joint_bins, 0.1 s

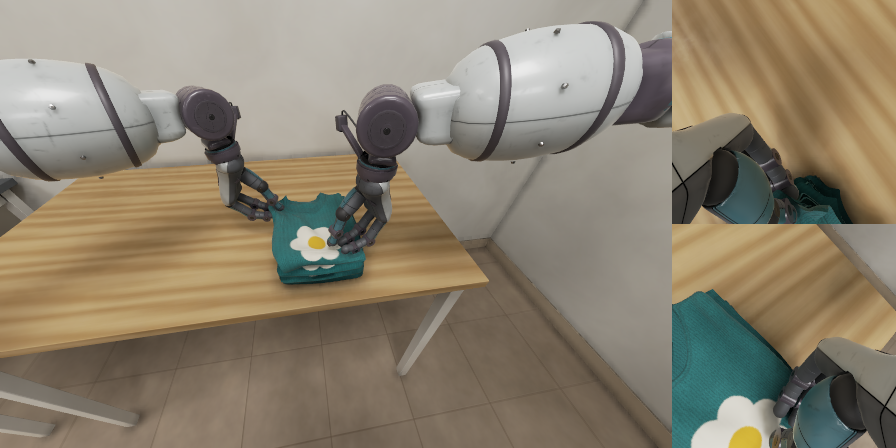R joints 147 49 -109 125 102 -77 150, 586 -82 898, -14 63 -76, 18 -74 -65, 12, tips 21 41 153, 30 75 154, 6 73 153. L joints 137 42 -102 103 102 -77 147, 739 65 887, -3 -71 -71, -4 -70 71, 0, tips 19 -45 154, 31 -64 155, 8 -64 156. Torso joints 292. Base. Head -10 42. Camera 257 -14 1248, 73 -13 -67, -17 -98 0

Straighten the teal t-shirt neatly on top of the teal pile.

128 128 128 129 128 128 128 32 128 128 128 128 128 128 128 128 128 128 128 128 127 128 128 128 0 128 128 128 128 128 128 128 128 128 128 128 128 128 128 128
